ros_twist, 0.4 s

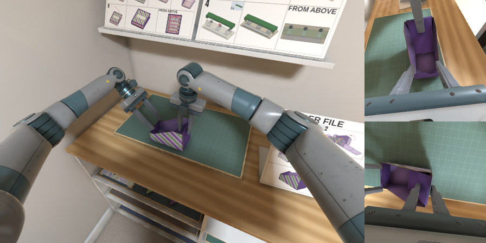R 650 99 112, 1 6 -100, -23 -97 -6, 31. L 688 245 92, -15 -65 -74, -97 24 -1, 63. Base. Head 10 43. Camera 138 18 648, 71 13 -69, 18 -98 0

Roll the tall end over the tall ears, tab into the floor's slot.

right_twist: {linear: {x: 0.001, y: 0.003, z: -0.053}, angular: {x: -0.05, y: 0.01, z: 0.00}}
right_gripper: {position: 0.031}
left_twist: {linear: {x: 0.002, y: 0.000, z: 0.007}, angular: {x: 0.00, y: 0.00, z: 0.00}}
left_gripper: {position: 0.094}
cmd_vel: {linear: {x: 0.000, y: 0.000}, angular: {z: 0.000}}
head: {pan: 0.00, tilt: 0.00}
